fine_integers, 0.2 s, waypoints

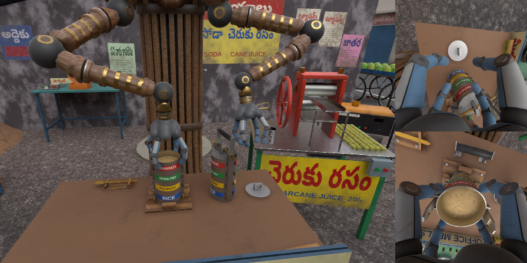R 468 -43 210, 1 0 -100, 50 87 1, 118, tips 0 -69 179, 69 -1 179, 0 68 179, -68 0 179. L 396 353 239, 34 12 -93, 61 73 31, 85, tips 0 51 179, 53 0 179, 0 -53 179, -53 0 179. Base. Camera 1343 -14 680, -92 11 -37, 11 99 0
46809,-4308,21043,8047,30322,64,11761,0,-6899,17852,6907,-50,17874,35,6822,17866,-6786,2,17860,39587,35333,23887,10134,26581,3426,8451,0,5096,17895,5281,-10,17882,-12,-5315,17911,-5293,3,17884,0,0,0

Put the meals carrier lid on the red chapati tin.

46751,-4334,22983,8047,30319,71,12855,0,-7478,17848,7407,-50,17874,35,7396,17864,-7467,2,17859,39551,35336,23916,10133,26581,3430,6260,0,3896,17895,4081,-10,17882,-12,-4015,17911,-4093,3,17885,-1,9,-2
